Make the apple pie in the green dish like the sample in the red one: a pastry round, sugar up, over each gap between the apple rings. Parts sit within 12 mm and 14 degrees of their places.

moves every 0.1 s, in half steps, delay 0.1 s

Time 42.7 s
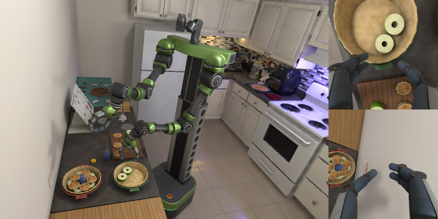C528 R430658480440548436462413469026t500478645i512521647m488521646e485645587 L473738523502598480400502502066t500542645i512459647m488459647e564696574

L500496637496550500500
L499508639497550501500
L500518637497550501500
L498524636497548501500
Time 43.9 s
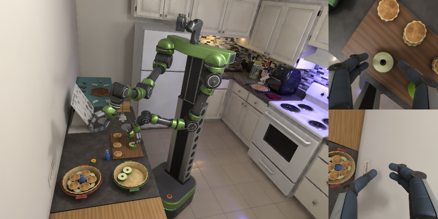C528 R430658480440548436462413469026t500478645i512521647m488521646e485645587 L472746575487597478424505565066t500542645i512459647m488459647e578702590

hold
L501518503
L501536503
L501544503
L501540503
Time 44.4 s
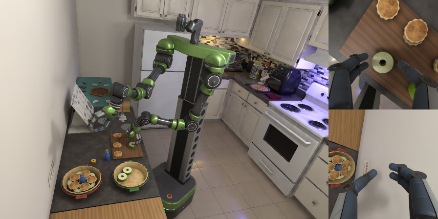C528 R430658480440548436462413469026t500478645i512521647m488521646e485645587 L472749576487597478424505565066t500542645i512459647m488459647e578702590

L502526501
hold
hold
Lt500496500i500504500m500504500
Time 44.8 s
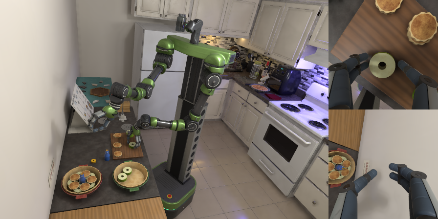C528 R430658480440548436462413469026t500478645i512521647m488521646e485645587 L472754575487597478424505565066t500542645i512459647m488459647e579702590

Lt500488500i500512500m500512500
Lt500491500i500508500m500508500
L501500503t500496500i500503500m500503500
Lt500495499i500502499m500505499
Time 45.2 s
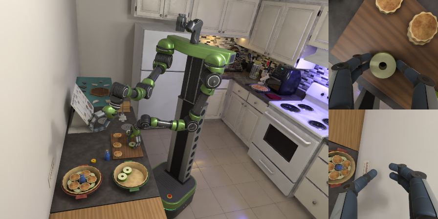C528 R430658480440548436462413469026t500478645i512521647m488521646e485645587 L472754575487597478424504565053t500535646i512467647m488464647e579702590

Lt500493498i500503499m500507498
hold
Lt500491499i500506500m500510499
Lm500510499
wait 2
L503478495
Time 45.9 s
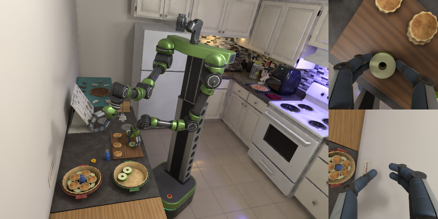C528 R430658480440548436462413469026t500478645i512521647m488521646e485645587 L472754576487597478424504565051t500534645i512469647m488465647e579702590

L505460484
L511444455500502500500
L520442423500506500500
L528446395500508500500
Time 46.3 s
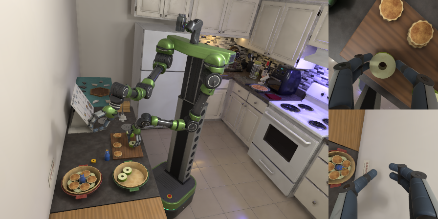C528 R430658480440548436462413469026t500478645i512521647m488521646e485645587 L474747569486597478425504565051t500534645i512469647m488465647e578702589

L531454381500508500500
L533464375498508499500
L535472372498508499500
L535480372498508499500
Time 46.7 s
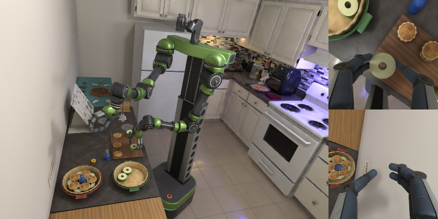C528 R430658480440548436462413469026t500478645i512521647m488521646e485645587 L479740549485597479428504569051t500534645i512469647m488465647e577702584

L536486370500508500500
L536494370500508500500
L533504371500508500500
L533518375498508499500
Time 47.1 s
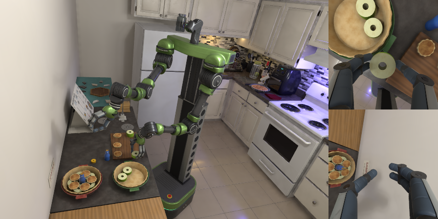C528 R430658480440548436462413469026t500478645i512521647m488521646e485645587 L484739530484597480431504572051t500534645i512469647m488465647e575701579

L531532381498508499500
L526540406498508499500
L519542432
L512530465
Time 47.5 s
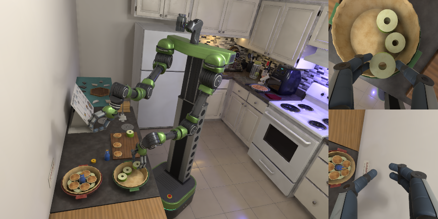C528 R430658480440548436462413469026t500478645i512521647m488521646e485645587 L488746510484597480435504576051t500534645i512469647m488465647e571697568

hold
hold
hold
L501498503
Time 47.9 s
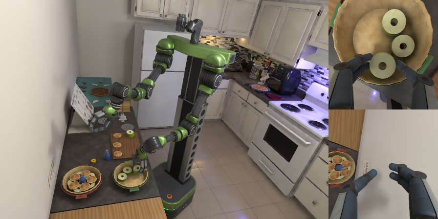C528 R430658480440548436462413469026t500478645i512521647m488521646e485645587 L489748507484597480435505576051t500534645i512469647m488465647e571697567

hold
L499504502
L502514501
L499524502
L497530505
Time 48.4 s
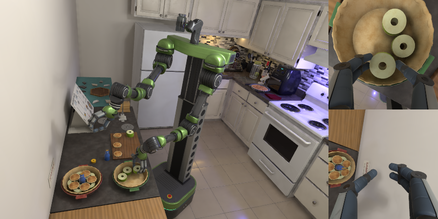C528 R430658480440548436462413469026t500478645i512521647m488521646e485645587 L489749507484597480435505576051t500534645i512469647m488465647e570697567

L493528508
L493524508
L495518504t500496499i500502499m500505499
Lt500499500i500501500m500501500
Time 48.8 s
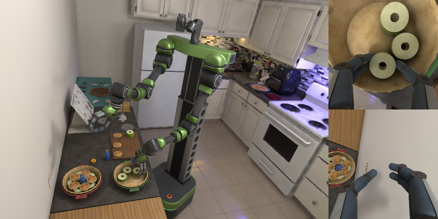C528 R430658480440548436462413469026t500478645i512521647m488521646e485645587 L488754508484597480435505576051t500534645i512469647m488465647e570697567

Lt500502500i500498500m500498500
Lt500503500i500497500m500497500
Lt500504500i500496500m500496500
hold
Li500497500m500499500
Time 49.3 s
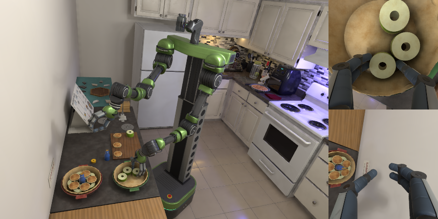C528 R430658480440548436462413469026t500478645i512521647m488521646e485645587 L488755508484597480435505576059t500539645i512465647m488461647e570697567

Lm500501500
L501498503500502500500
hold
hold
hold
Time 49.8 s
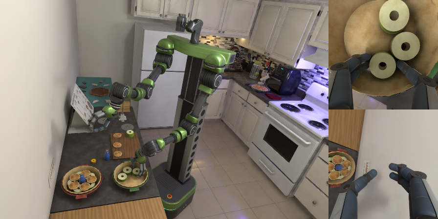C528 R430658480440548436462413469026t500478645i512521647m488521646e485645587 L488755508484597480435505576060t500539645i512463647m488462647e570697567

L500476504t500503500i500496500m500497500
L498452511499498502500
L493422531495498504500i500496500m500498500
L489406554491496507500m500499500
L481404582489496507500
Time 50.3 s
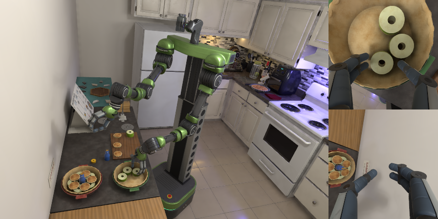C528 R430658480440548436462413469026t500478645i512521647m488521646e485645587 L487749509483596479435505576065t500542645i512460647m488459647e571697568

L478414603488496509500
L472432621488496509500
L471450631488496509500
L469468638488496509500
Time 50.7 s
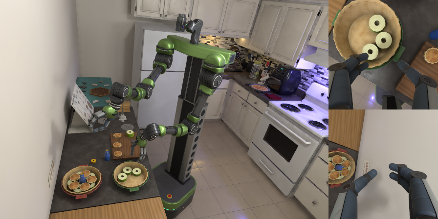C528 R430658480440548436462413469026t500478645i512521647m488521646e485645587 L484734524479594472433507574066t500542645i512459647m488459647e575700577

L468480639488496509500
L469490642487496511500
L469498642487496511500
L469506642488496512500
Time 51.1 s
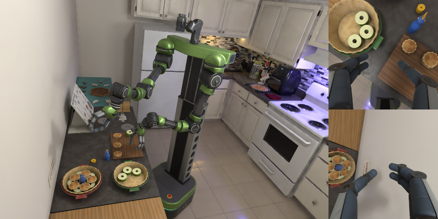C528 R430658480440548436462413469026t500478645i512521647m488521646e485645587 L478730549475590464430509571066t500542645i512459647m488459647e582703588

L467512641488496512500
L468516639489496510500
L468520639488498509500
L468524639488498509500
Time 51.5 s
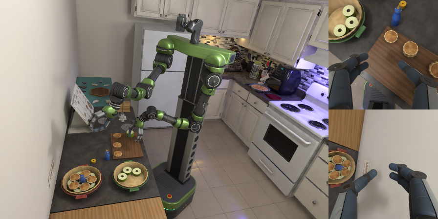C528 R430658480440548436462413469026t500478645i512521647m488521646e485645587 L472732572471585457428510568066t500542645i512459647m488459647e585703592

L470528640487498511500
L468530639488496512500
L471532634489496510500
L475528616490498508500
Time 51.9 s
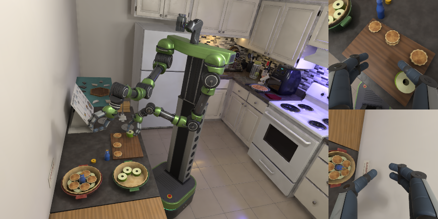C528 R430658480440548436462413469026t500478645i512521647m488521646e485645587 L468736592468581451426511566066t500542645i512459647m488459647e583703595

L481524591493498508500
L490514557
L495506527498500503500
hold
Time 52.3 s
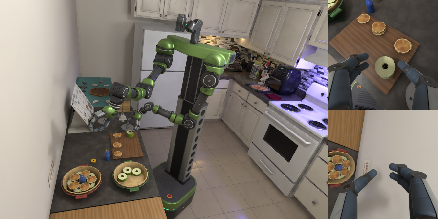C528 R430658480440548436462413469026t500478645i512521647m488521646e485645587 L464740609465577446424511564066t500542645i512459647m488459647e578702599

hold
hold
hold
hold
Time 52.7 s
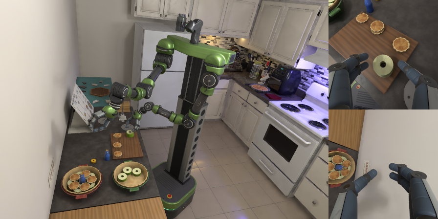C528 R430658480440548436462413469026t500478645i512521647m488521646e485645587 L464740609465577446425511565066t500542645i512459647m488459647e578702600

L502518501
L502536501t500496500i500504500m500504500
L502546501t500488500i500512500m500512500
L502542501i500512500
L502528501t500496500i500503500m500503500
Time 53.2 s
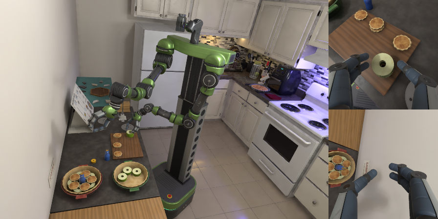C528 R430658480440548436462413469026t500478645i512521647m488521646e485645587 L464745609465577446425511565059t500538645i512462647m488463647e578702599

Lt500496499i500502499m500504499
Lt500495499i500501499m500506499
Lt500491498i500505499m500509498
Li500505500m500510499
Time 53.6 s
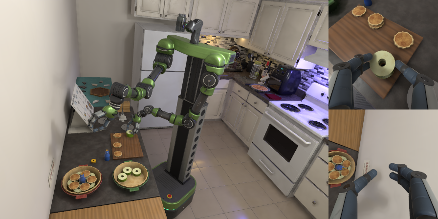C528 R430658480440548436462413469026t500478645i512521647m488521646e485645587 L463748609465576446425511565049t500533645i512470646m488465647e578702599

Lt500492499i500504500
Lt500492499m500511499
hold
L504494498
L504478489501496498500
L510468464500490500500
L519464430500480500500
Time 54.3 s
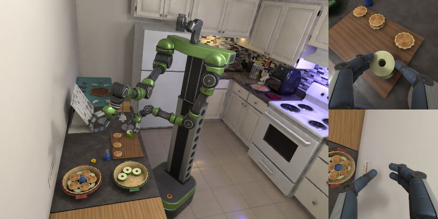C528 R430658480440548436462413469026t500478645i512521647m488521646e485645587 L464747608466577446424511564048t500533645i512471646m488465647e578702599

L528470398500472500500
L532474380500468500500
L532478372500466500500
L533482371498464499500
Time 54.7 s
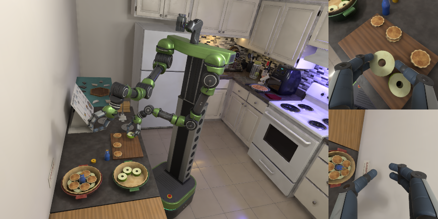C528 R430658480440548436462413469026t500478645i512521647m488521646e485645587 L468742592474577442415511552048t500533645i512471646m488465647e581703597

L531484370497464501500
L533486371497464501500
L534488369497464501500
L534488369500464500500
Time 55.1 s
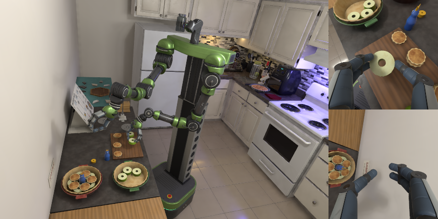C528 R430658480440548436462413469026t500478645i512521647m488521646e485645587 L474739567488577437406511531048t500533645i512471646m488465647e583703593

L534490369498464499500
L532492368498464499500
L534494369498464499500
L532496368498464499500
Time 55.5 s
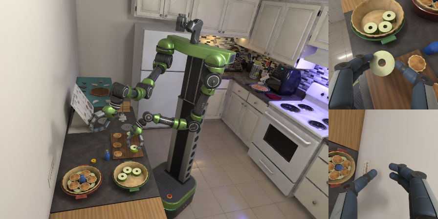C528 R430658480440548436462413469026t500478645i512521647m488521646e485645587 L480738544502577436401511511048t500533645i512471646m488465647e581703591

L531498370499466502500
L532502368499466502500
L531504370499466502500
L534510369498464499500
